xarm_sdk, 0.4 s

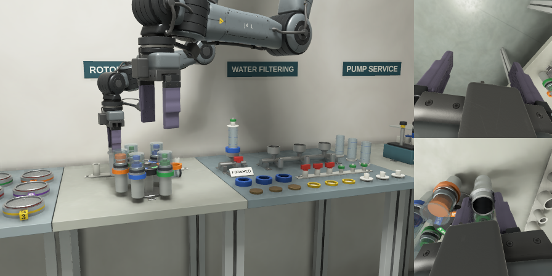R 420 -238 144, 0 0 -100, -9 -100 0, 37. L 505 294 301, 0 0 -100, 0 -100 0, 94. Base. Camera 813 961 394, -52 -83 -18, -85 53 0
right.set_servo_cartesian([420.5, -238.1, 143.9, -179.8, 0.0, -5.0])
right.set_gripper_position(338)
left.set_servo_cartesian([504.7, 294.4, 300.8, 180.0, 0.0, 0.0])
left.set_gripper_position(850)
base.move(0.0, 0.0, 0.0)

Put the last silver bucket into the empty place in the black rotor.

right.set_servo_cartesian([414.6, -233.6, 240.0, -179.9, 0.1, -5.0])
right.set_gripper_position(283)
left.set_servo_cartesian([504.9, 294.4, 300.8, 180.0, 0.0, 0.0])
base.move(0.0, 0.2, 0.0)
